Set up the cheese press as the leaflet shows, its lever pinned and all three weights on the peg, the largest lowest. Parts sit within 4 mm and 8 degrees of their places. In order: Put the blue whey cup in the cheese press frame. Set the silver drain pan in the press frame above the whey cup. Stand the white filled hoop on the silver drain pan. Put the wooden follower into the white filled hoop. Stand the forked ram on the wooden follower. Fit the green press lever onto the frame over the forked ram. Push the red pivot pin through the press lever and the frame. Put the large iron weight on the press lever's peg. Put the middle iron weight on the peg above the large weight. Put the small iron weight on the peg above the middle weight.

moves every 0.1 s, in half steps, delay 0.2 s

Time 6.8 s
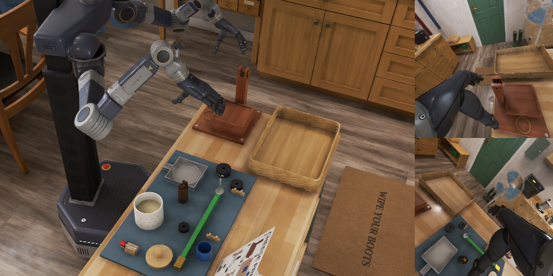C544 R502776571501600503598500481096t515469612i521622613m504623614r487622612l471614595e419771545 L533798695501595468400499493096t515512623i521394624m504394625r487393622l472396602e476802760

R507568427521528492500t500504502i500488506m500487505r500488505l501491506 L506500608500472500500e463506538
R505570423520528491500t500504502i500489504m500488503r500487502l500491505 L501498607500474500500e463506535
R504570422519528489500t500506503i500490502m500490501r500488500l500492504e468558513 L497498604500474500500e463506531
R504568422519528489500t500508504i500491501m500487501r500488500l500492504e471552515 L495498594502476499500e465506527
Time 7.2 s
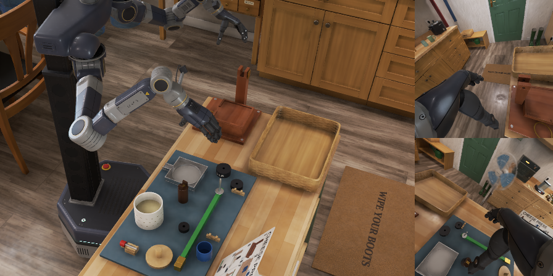C544 R504790557507598517593500462096t515479618i521607623m504607624r487607621l472602603e413784546 L536798716507595468403499475096t515512623i521394624m504394625r487393622l472396602e468804768

R501566421518528487500t500508504i500494500m500489500r500495500l500496502e477552519 L491500575502482499500e472504519
R499566418515528487500t500510503i500494500m500495500r500495500l500497501e482550520 L493500549500488500500
R496566417515528487500t500510502i500495500m500497500e485546520 L496500522
R493564417515528487500t500508501i500496500m500499500e488542521
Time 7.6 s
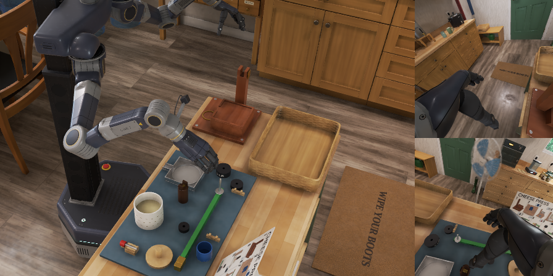C544 R506805540520594529583500444091t515487623i521595625m504592625r487593622l472593608e406797549 L535798736513595470409499459096t515512623i521394624m504394625r487393622l472396602e461805774

R491564416514526485500t500503500i500499500e489536520
R489562418511526485500t500507501i500495500m500497500
R486560417511526485500t500501500i500499500m500499500
R485560418511526485500t500503500m500501500
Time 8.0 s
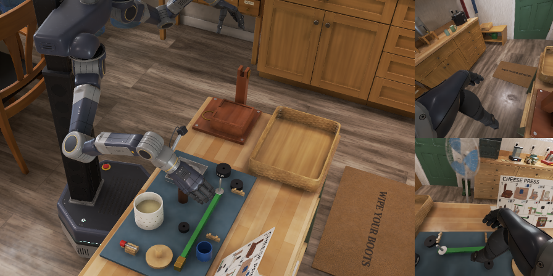C544 R506819521536587535569500428077t515498625i521590625m504590625r488590621l473589609e403806554 L535798739513595470410499457096t515512623i521394624m504394625r487393622l472396602e460805774

R483560417510526483500i500502500m500501500 L498498501
R482558418509524484500t500503499m500501500
R479558420509524484500t500501500
R484554435507520485500t500510501i500494501m500497500e518502502
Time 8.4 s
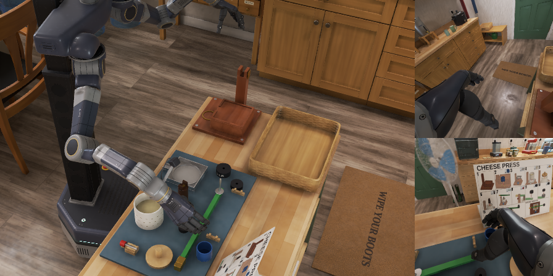C544 R503833503552578534554500416073t515501625i521589625m504589625r488590621l473589609e404811558 L535798739513595470410499457096t515512623i521394624m504394625r487393622l472396602e460805774

R499548464503512491500t500501500i500501500m500500501
R507534485499508496500i500501500m500501500
hold
R498502501i500501500
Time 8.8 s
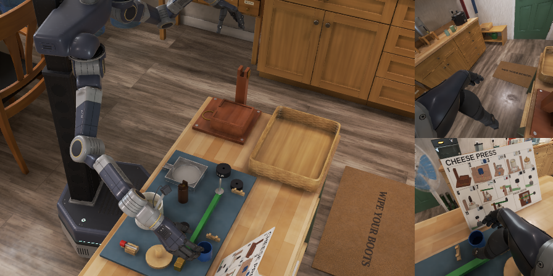C544 R501845489564571530542500409064t515508625i521586626m504588625r487590621l473589609e408812558 L535797739513595470410499457096t515512623i521394624m504394625r487393622l472396602e460805774

R498498501500500500500
R498498501
hold
hold
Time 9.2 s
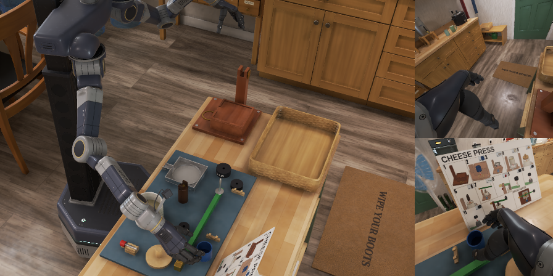C544 R501847488565571529541500409070t515504624i521589626m504590625r487590621l473589609e409813559 L535798739513595470410499457096t515512623i521394624m504394625r487393622l472396602e460805774

hold
hold
R498494504 L495498503
hold
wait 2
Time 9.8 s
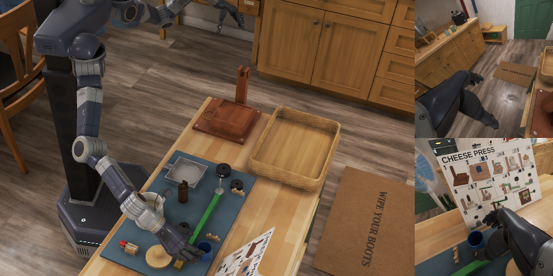C544 R502847488565571529541500409070t515504624i521589626m504590625r487590621l473589609e409813559 L535797739513595470410499457096t515512623i521394624m504394625r487393622l472396602e460805775

R509514506
R520530511
R522536511
R518532509
R516528509
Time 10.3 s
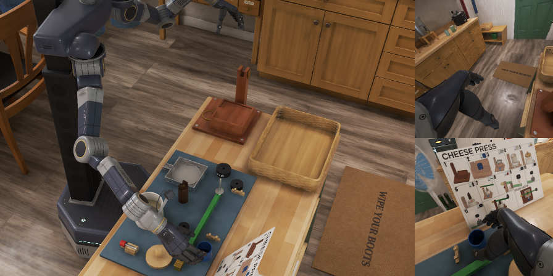C544 R504850489565571529541500409070t515504624i521589626m504590625r487590621l473589609e411814560 L535797739513595470410499457096t515512623i521394624m504394625r487393622l472396602e460805775

R513524508
R506512505
hold
R498498501
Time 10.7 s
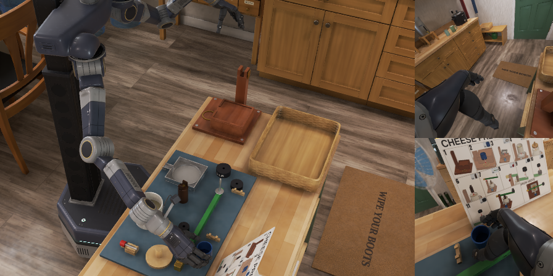C544 R508857491565571529541500409070t515504624i521589626m504590625r487590621l473589609e415815561 L535797739513595470410499457096t515512623i521394624m504394625r487393622l472396602e460805775

hold
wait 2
Rt500508500i500492500m500492500r500491500l500493500
Rt500512500i500489500m500488500r500488500l500490500
Rt500512500i500489500m500488500r500488500l500490500
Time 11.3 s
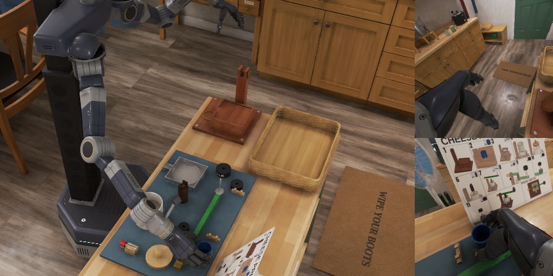C544 R508858491565571529541500409070t515504624i521589626m504589625r487589621l473589609e416815561 L535797739513595470410499457096t515512623i521394624m504394625r487393622l472396602e460805775

Rt500501500i500499500m500499500r500495500l500498499
Rt500506499i500497499m500499499r500496500l500497500
Rt501513498i500494499m500498499
Rt501517497i500491499m500495499
Rt501515498i500491499r500499500
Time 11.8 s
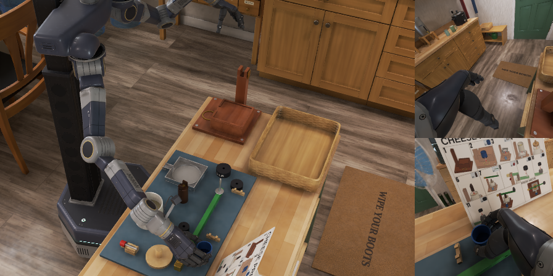C544 R508858491565571529541500409050t515514624i521579625m504580625r488576622l473579609e416815561 L535797739513595470410499457096t515512623i521394624m504394625r487393622l472396602e460805775

Rt501515498i500489499m500493500r500497500l500498500
hold
R498496501t501515498i499489499m500493499l500498500
R498494501t501516497
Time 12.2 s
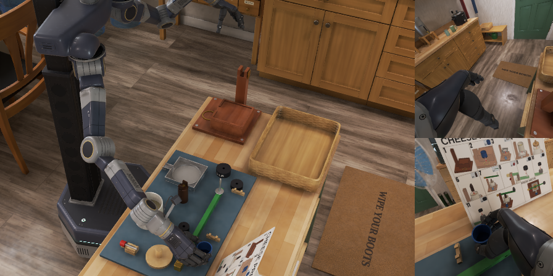C544 R508858491565571529541500409046t515517624i521578625m504578625r488573622l473575609e416815561 L535797739513595470410499457096t515512623i521394624m504394625r487393622l472396602e460805775

R499480503
R498456501
R498444501
R497444502e484486487
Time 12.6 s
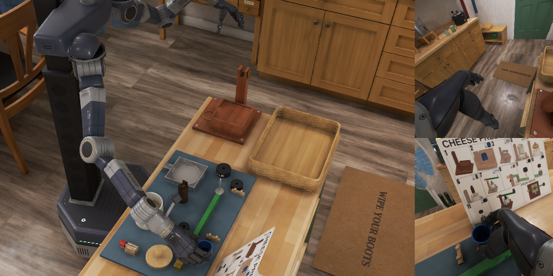C544 R508855491565571529541500409046t515517624i521578626m504578625r488572622l473574609e415815561 L535797739513595470410499457096t515512623i521394624m504394625r487393622l472396602e460805775

R498460504500498500500t501515498i500490499m500495499
R498482501
Ri500491499
Rt501514498
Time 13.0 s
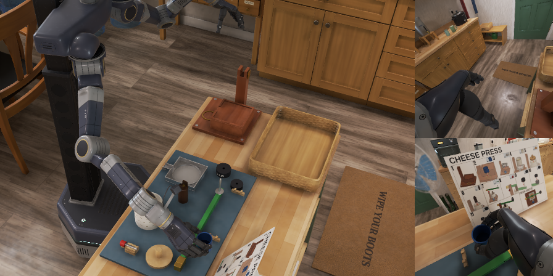C544 R508845491564571529541500409046t515517624i521578626m504578625r488572622l473574609e412812559 L535797739513595470410499457096t515512623i521394624m504394625r487393622l472396602e460805775

hold
R497496502t501513498
Ri500492499
hold
hold
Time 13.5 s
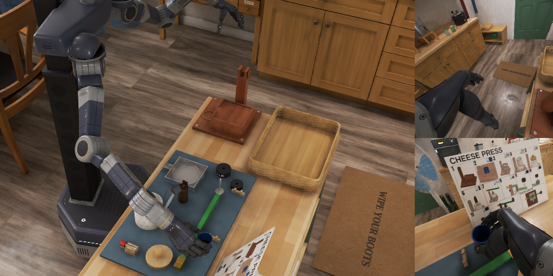C544 R508845491564571529541500409046t515517624i521578626m504578625r488572622l473574609e412812559 L535797739513595470410499457096t515512623i521394624m504394625r487393622l472396602e460805775

R518486522500502500500
R538470544500504500500
R555460562500504500500
R562456572500506500500
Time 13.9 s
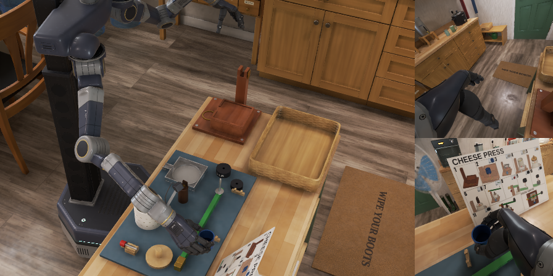C544 R511843494565571529540500409046t515517624i521578626m504578625r488572622l473574609e412813559 L535797739513595470410499457096t515512623i521394624m504394625r487393622l472396602e460805775

R563460580500506500500
R561468584500506500500e520506508
R557478589500506500500e522510511
R552488596500506500500e526516521
